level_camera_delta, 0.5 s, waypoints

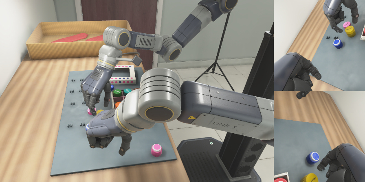R -112 451 540, 0 100 0, -58 0 -81, 24, tips 15 19 125, 15 74 125, 7 44 74, -10 40 66, -22 39 59. L -49 402 340, 0 100 1, 86 0 -51, 24, tips 15 -20 124, 15 -74 125, 7 -44 74, -10 -41 66, -21 -39 60. Base. Camera 513, 1 57 82, 100 -3 0

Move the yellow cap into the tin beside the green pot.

R500519500500500500491t500507500i501493500m500500500r500500500l500500500 L500500500500500500501t500500500i500501500m500500500r500500499l500500500 B500500500
